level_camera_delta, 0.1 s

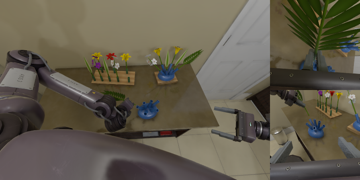R 372 497 166, -83 37 42, 45 0 89, 110. L -49 558 291, 13 64 76, 72 -59 37, 7. Base. Camera 745, 0 83 55, 100 0 0

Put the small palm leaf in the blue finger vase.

R500500500500500500500 L501503489500497498501 B500500500
